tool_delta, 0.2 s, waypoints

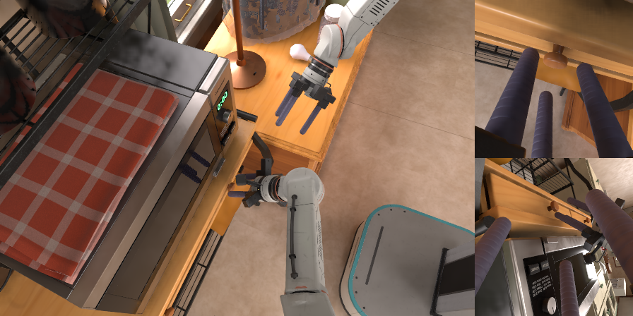R 82 819 521, -52 67 -54, 86 37 -36, 90. L -59 907 358, -65 70 30, 4 -36 93, 48. Camera 1047, -6 89 45, 100 7 0

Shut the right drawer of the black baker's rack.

R500501500 L491495456500500500533
